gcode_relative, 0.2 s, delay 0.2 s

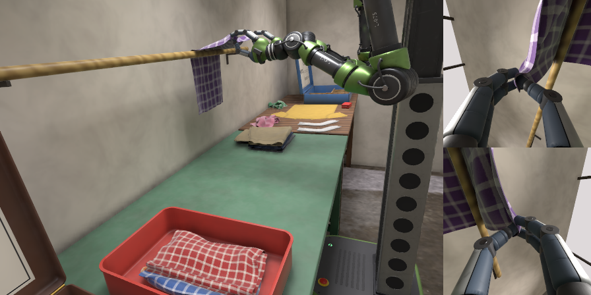R 500 -64 569, 86 0 51, -51 -1 86, 0, tips 0 -3 145, 12 3 147, -12 3 146. L 498 148 567, 86 1 51, 51 0 -86, 0, tips 0 5 145, 12 -6 147, -12 -4 147. Base. Camera 41 1173 521, 45 -83 -33, -89 -45 -10

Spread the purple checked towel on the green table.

T1 G91 G1 X0.0 Y1.2 Z0.1
T2 G91 G1 X-0.4 Y1.2 Z-0.4
